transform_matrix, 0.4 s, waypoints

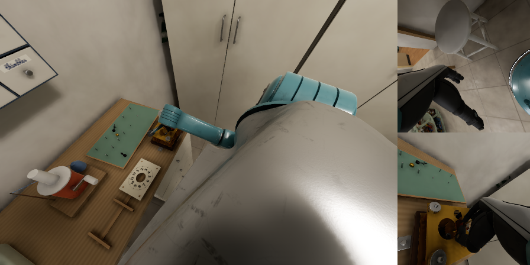R 453 -298 831, 4 -3 -100, 86 -51 5, 1, tips 17 35 106, 18 57 108, 6 45 63. L 103 306 611, -63 -10 -77, -52 -68 51, 96, tips 15 12 123, 21 -106 124, 4 -106 125. Base. Camera 103 -59 1365, 31 -46 -83, -83 -56 0
right matrix: 0.512 0.858 0.042 0.453 0.859 -0.511 -0.033 -0.298 -0.007 0.053 -0.999 0.831; gripper: 0.001; thumb: 0.017 0.035 0.106; index: 0.018 0.057 0.108; middle: 0.006 0.045 0.063
left matrix: 0.575 -0.516 -0.635 0.103 -0.722 -0.685 -0.098 0.306 -0.385 0.515 -0.766 0.611; gripper: 0.096; thumb: 0.015 0.012 0.123; index: 0.021 -0.106 0.124; middle: 0.004 -0.106 0.125
base: 0.000 0.000 0.000

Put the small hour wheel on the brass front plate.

right matrix: 0.511 0.858 0.042 0.453 0.859 -0.510 -0.033 -0.298 -0.007 0.053 -0.999 0.831; gripper: 0.005; thumb: 0.018 0.032 0.106; index: 0.018 0.060 0.108
